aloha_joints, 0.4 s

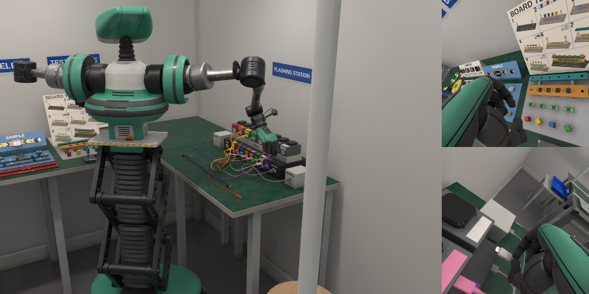R joints 54 110 -91 116 -115 83 -21, 151 -589 110, 4 -4 -100, -79 -61 0, 0, tips 17 40 106, 19 53 109, 6 44 63, -10 43 57, -22 42 51. L joints 101 78 -105 130 -122 107 -56, 375 360 247, -1 1 -100, -25 -97 0, 8, tips 18 -31 107, 18 -64 108, 6 -44 75, -10 -40 66, -21 -39 59. Torso joints 344. Base. Camera -1654 -577 763, 94 11 -32, 12 -99 0
[1.768, 1.357, -1.826, 2.266, -2.129, 1.870, -0.974, 0.09, 0.018, -0.031, 0.107, 0.018, -0.064, 0.108, 0.006, -0.044, 0.075, -0.010, -0.040, 0.066, -0.021, -0.039, 0.059, 0.944, 1.929, -1.594, 2.021, -2.012, 1.448, -0.370, 0.00, 0.017, 0.040, 0.106, 0.019, 0.053, 0.109, 0.006, 0.044, 0.063, -0.010, 0.043, 0.057, -0.022, 0.042, 0.051, 0.344, 0.000, 0.000, 0.000]

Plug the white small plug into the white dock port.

[1.769, 1.357, -1.826, 2.266, -2.129, 1.870, -0.974, 0.09, 0.018, -0.030, 0.107, 0.018, -0.064, 0.108, 0.006, -0.044, 0.075, -0.010, -0.040, 0.065, -0.022, -0.039, 0.059, 0.942, 1.920, -1.593, 2.008, -2.013, 1.445, -0.372, 0.00, 0.019, 0.051, 0.100, 0.021, 0.042, 0.101, 0.006, 0.044, 0.064, -0.010, 0.043, 0.057, -0.022, 0.042, 0.052, 0.344, 0.000, 0.000, 0.000]
